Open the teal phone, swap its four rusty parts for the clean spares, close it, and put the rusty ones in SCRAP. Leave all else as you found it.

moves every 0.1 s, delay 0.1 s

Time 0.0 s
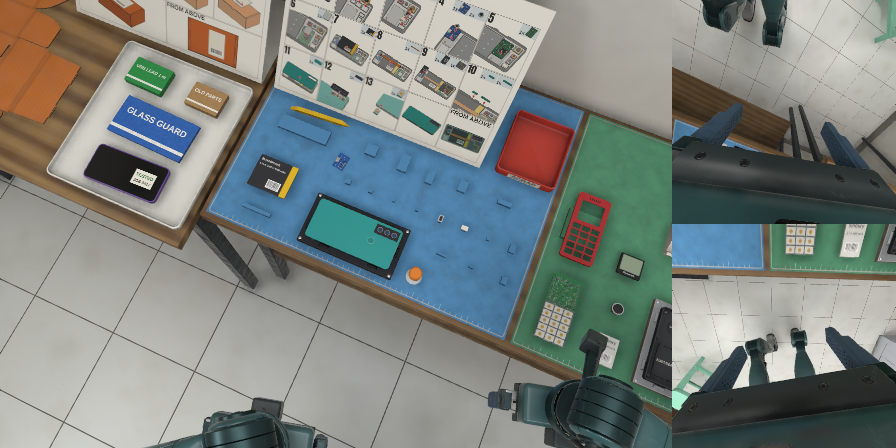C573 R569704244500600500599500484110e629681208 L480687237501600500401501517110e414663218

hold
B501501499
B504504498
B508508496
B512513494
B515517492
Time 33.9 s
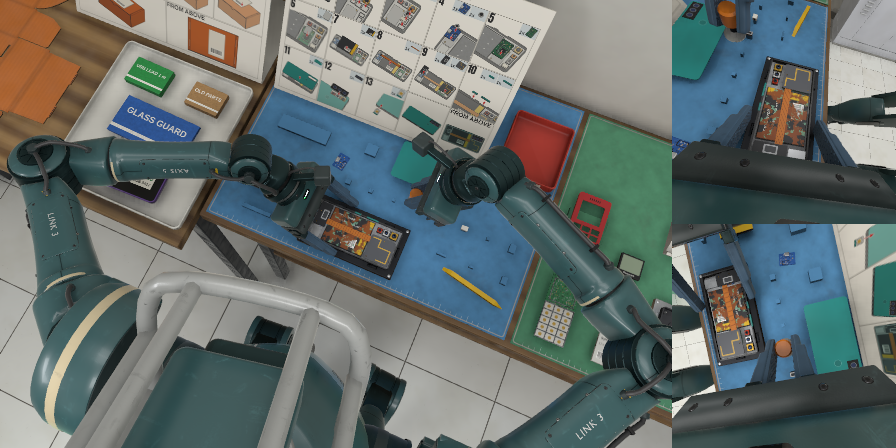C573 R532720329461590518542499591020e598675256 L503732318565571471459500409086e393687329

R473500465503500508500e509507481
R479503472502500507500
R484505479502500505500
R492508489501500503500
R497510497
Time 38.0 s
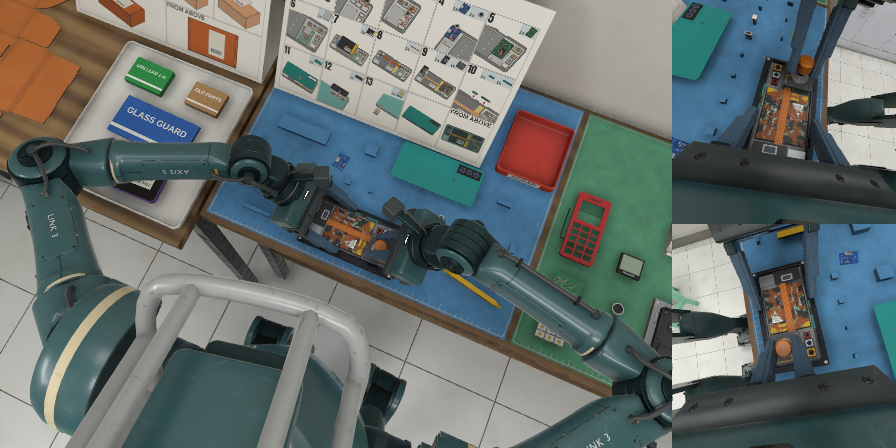C573 R517725308451585522541500591020e601681248 L503732318565570471459500409074e393688328

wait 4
R501501501
hold
hold
hold
R503495500 L500505500500500502514
R507491498 L500501500500500502512
R517493493 L500500498
R525497489 L499498500
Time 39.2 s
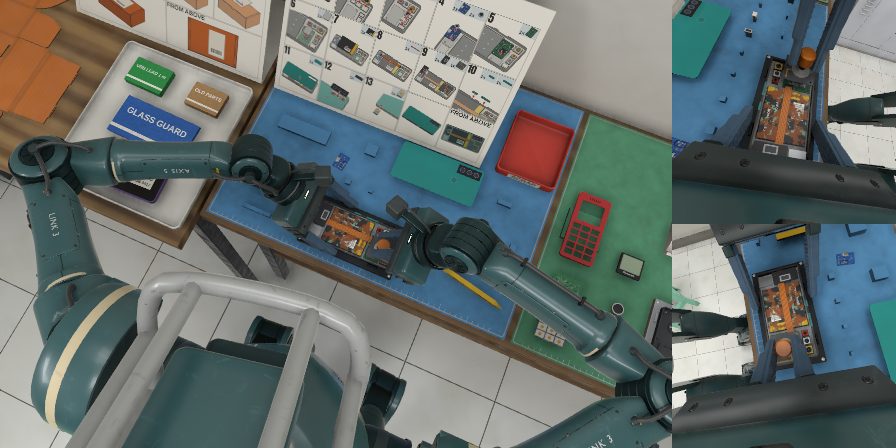C573 R518723308451585522541500591020e602680247 L503732318564571471459499409087e394688329

R529500487 L496495502
R529503487e510494469 L491493505
R522510490 L483495508
R513516494 L478499510
R506516497 L482503508
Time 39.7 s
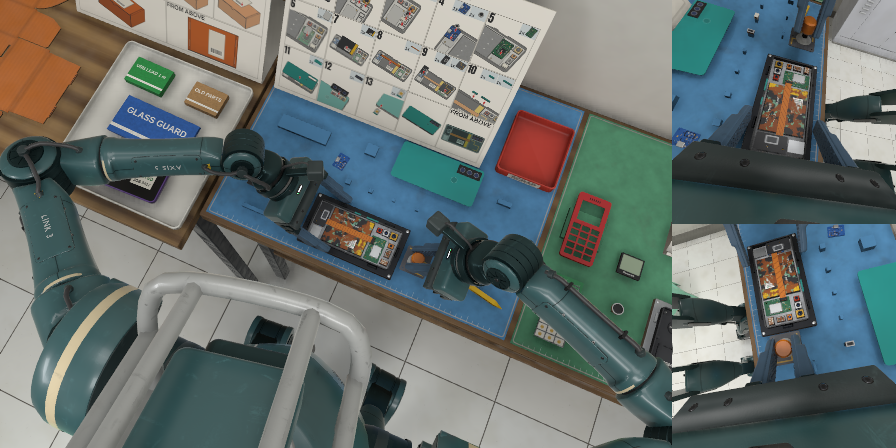C573 R532724302451584522541500591020e607678232 L499730320564571471459500409086e390686327

R502513499 L491506504
R501510500 L497505502
R500507500
R500505500
R500506500
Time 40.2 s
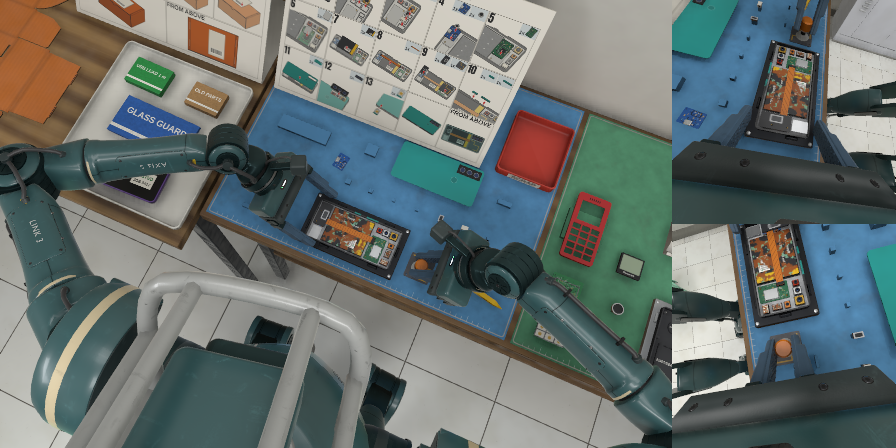C573 R534730301451584522541500591020e608680230 L494731322564571471459499409086e385686325

R500508500
R500510500500500499500
R499509500504500497500
R499509499508500494500
R499508499511500493500
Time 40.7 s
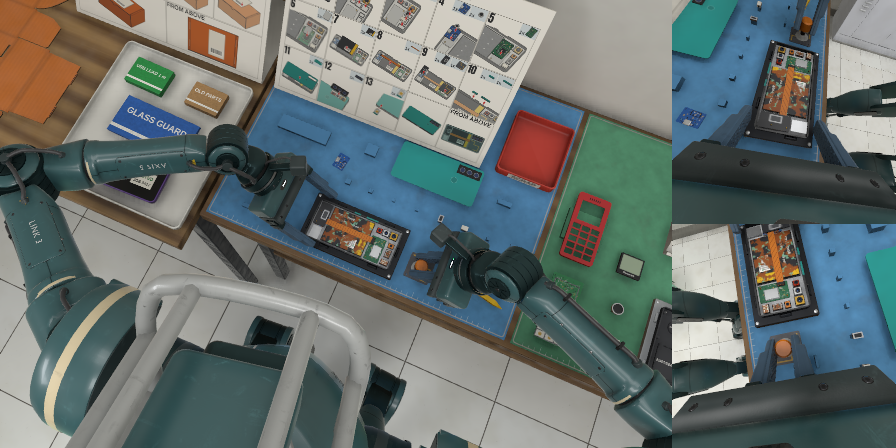C573 R534730301452584526541495591020e608680229 L494731322564571471459500409086e386686325

R499508498511500494500
R499507498510500494500
R498507498509500494500
R499507499505500496500
hold
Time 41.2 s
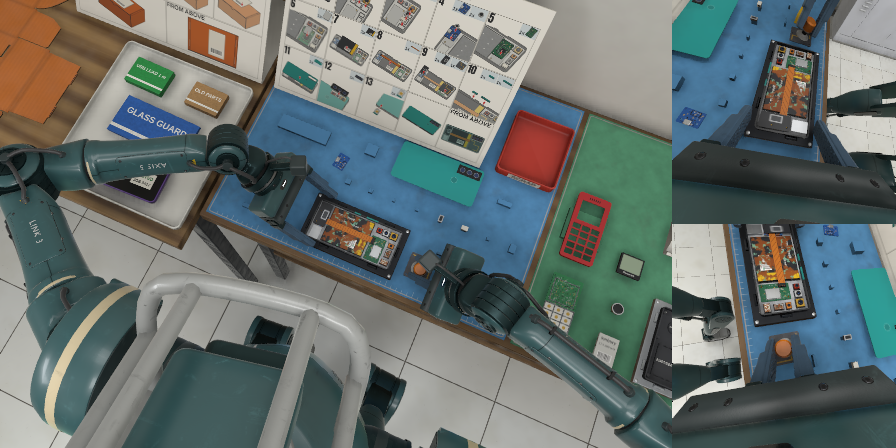C573 R533730301461581544539472588020e608681224 L494731322564571471459499409086e386686325

R499507500499500500500
hold
R499505500
R499496500
R498485500
R494474504499500500500
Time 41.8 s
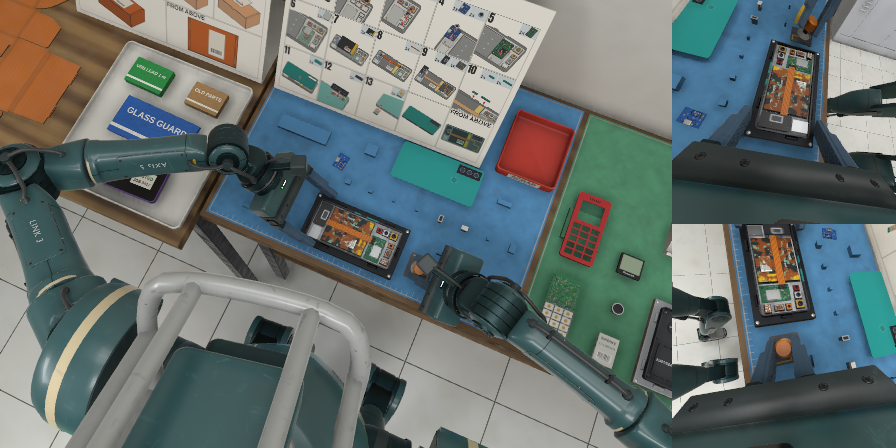C573 R533730300461581544539471587020e608681223 L494732322564571471459499409086e386686325

R487472509497500501500 L499500500500500499500
R476483517495500502500e493494540
R467495523494500503500e487500550 L500500500
R462499525493500504500e480504554
R460500526493500504500e477503552
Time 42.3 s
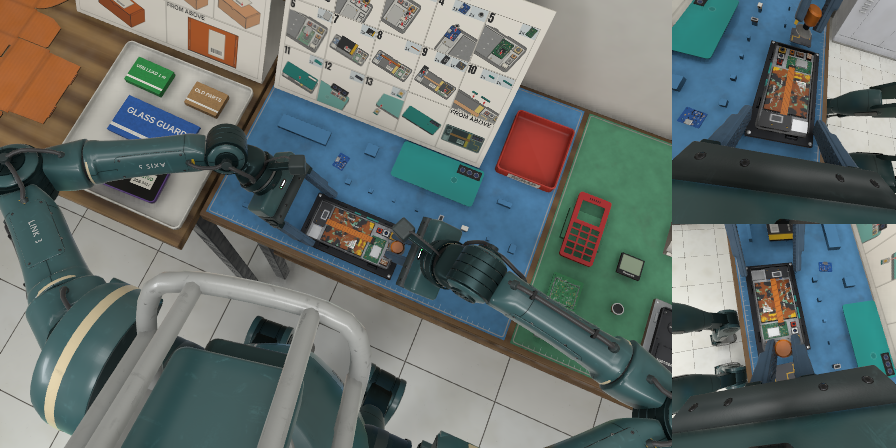C573 R523720307459583538539478589020e605678240 L494731322565571471459500409086e385685324

R459500526493500504500
R459500527492500504500
R463500525493500504500
R468500521495500503500
R475503516496501502500
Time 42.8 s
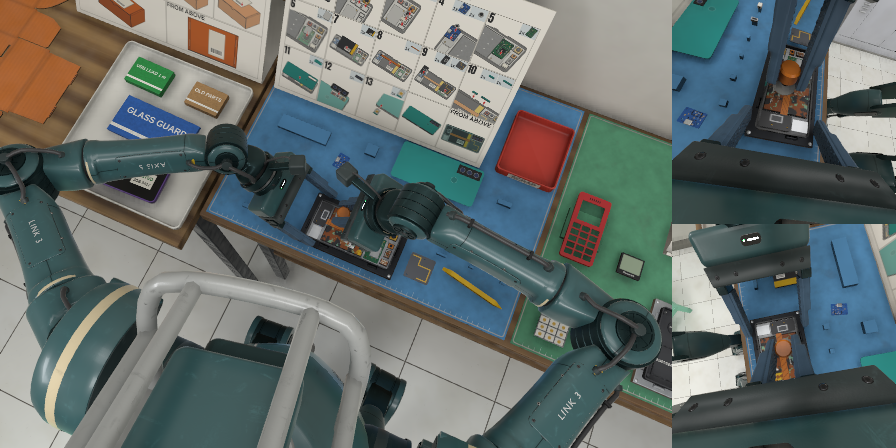C573 R499720322453585525540496592020e590680266 L494731322564571471459500409086e385686324

R482506512497501502500
R491509506
R497510501
R500507500
hold
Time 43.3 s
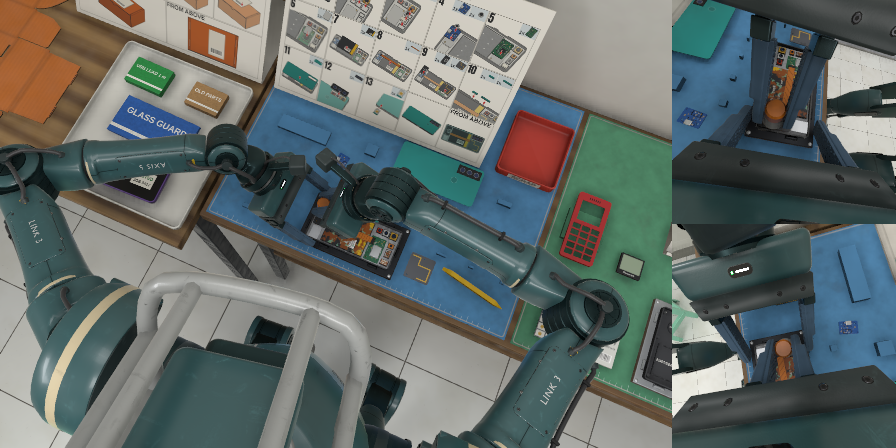C573 R493723326451585522541500591020e582683273 L494731322565571471459500409086e385686324

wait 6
R500500499
hold
R500500500
hold
L500500500500500500478
R500503500499500500500
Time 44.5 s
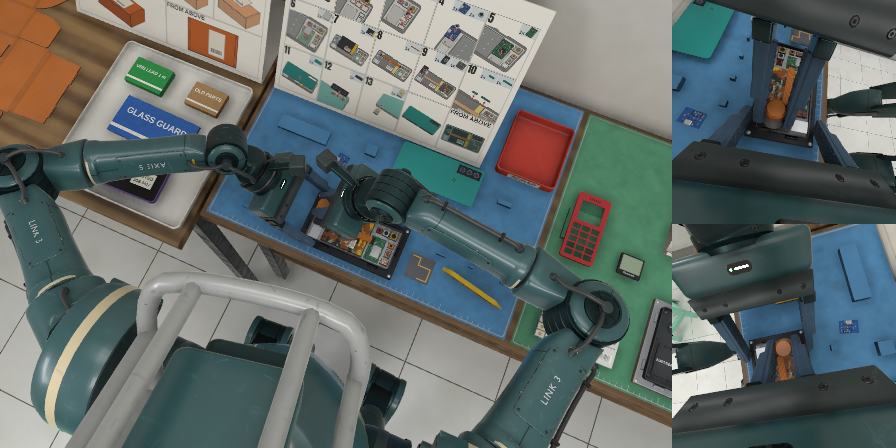C573 R493724326451585522541500591020e582683273 L494731322565571471459500409086e385686324

R500506500499500499500
R500507500
R500507500499500498500 L500501500
R500507500 L500502500
R500506500500500499500 L500504500
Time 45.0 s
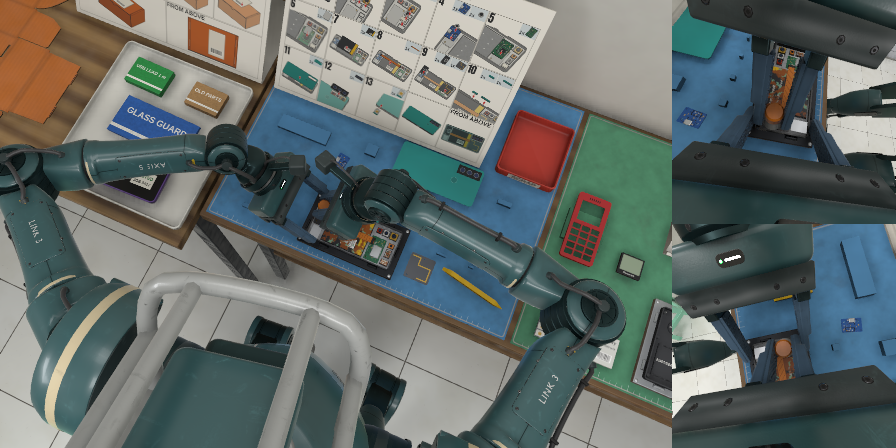C573 R493726326452585521541500591020e582684273 L494731322565571471459500409074e385686324

R500504500500500499500 L500505500
L500507500
R500503500 L500509500
R500501500 L500510500
R500500500e500496501
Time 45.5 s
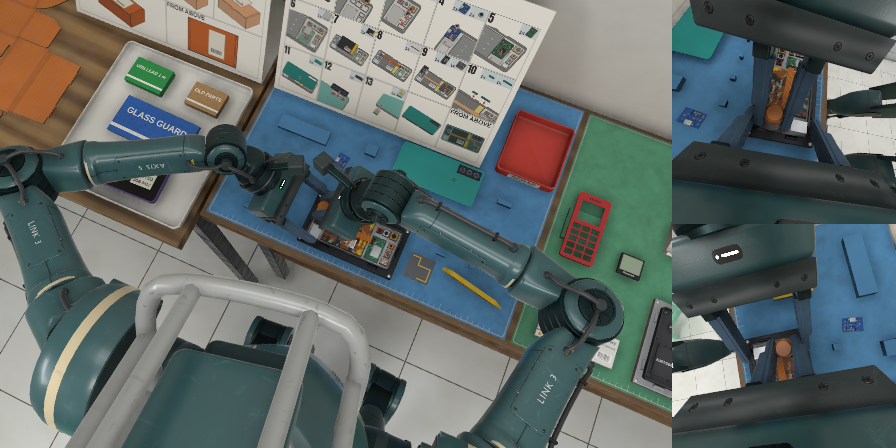C573 R493727326454586521541499591020e581684274 L494731322565570471459500409074e385686324

R500499500
R500498500
hold
R500498501
hold
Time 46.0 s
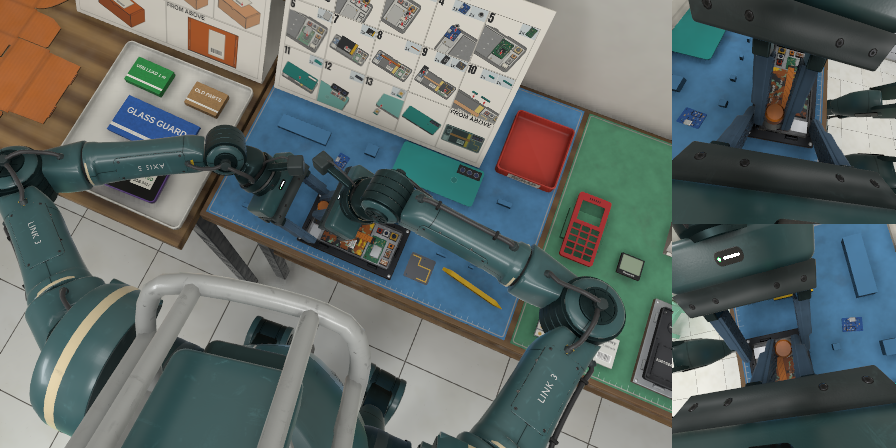C573 R493727326454586521541500591020e581683274 L494731322566570471459500409074e385686324

R500499501
R501499501
R501498501
R501498501
R500498501
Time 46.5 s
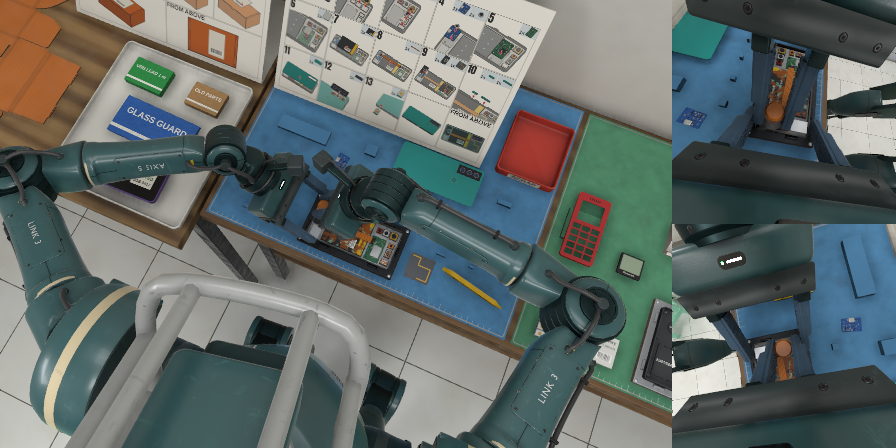C573 R493726326454586521541500591020e581682274 L494731322566570471459500409074e385686324

hold
R500499500
hold
hold
hold
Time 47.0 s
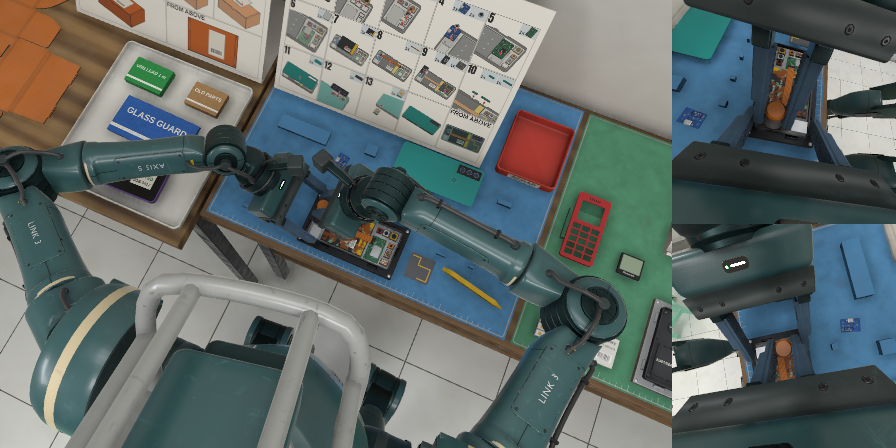C573 R493725326454586521541500591020e581682274 L494731322566570471459500409074e385686324

hold
hold
R500501502
hold
R500501501
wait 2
R507496497 L500505500500500502514
R515493493 L500501500500500502512
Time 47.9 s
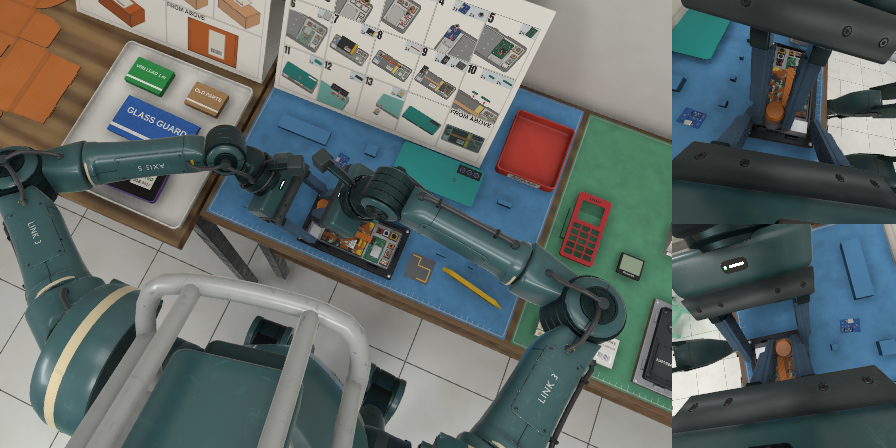C573 R493725326454586521541500591020e581682274 L494731322566570471459500409074e385686324

R525494489 L501499500
R535497487 L500497499
R543499488 L500496499
R547500491 L500493498
R549501492e524497465 L499493498
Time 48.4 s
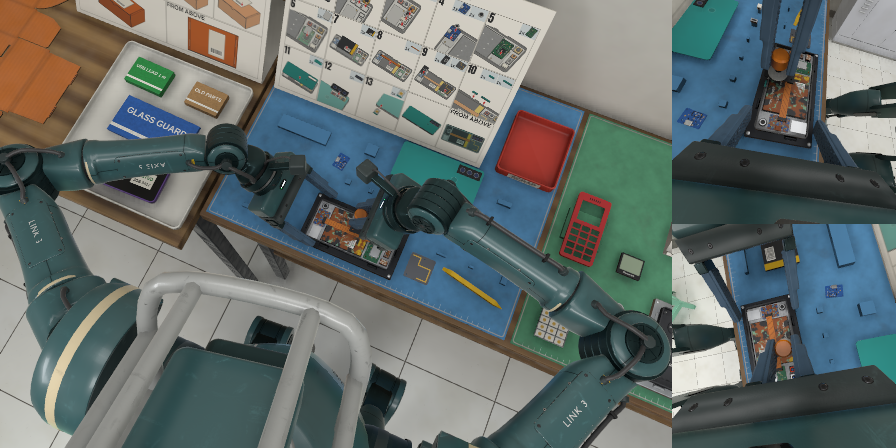C573 R511722321454586521541500591020e593681263 L494730322564571471459500409086e385685324

R548501493e520496467 L499495498
R543501494e516495471 L500497499
R536503495e511498476 Le501496502
R527510496
R516517497
